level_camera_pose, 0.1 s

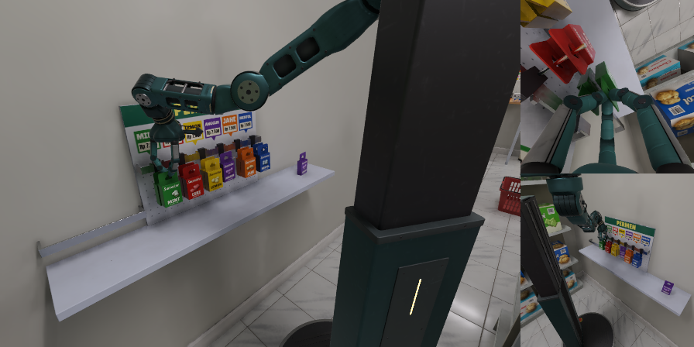R -291 279 719, -9 99 -10, -25 -12 -96, 1, tips 0 -7 153, 10 6 153, -7 4 153. Base. Camera 508, -1 38 92, 100 3 0
R427570430491599490475488404001t500500500i500500500m500500500 B500500500

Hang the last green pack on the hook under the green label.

R426571432491599490475488404000t500505497i492495496m505497497
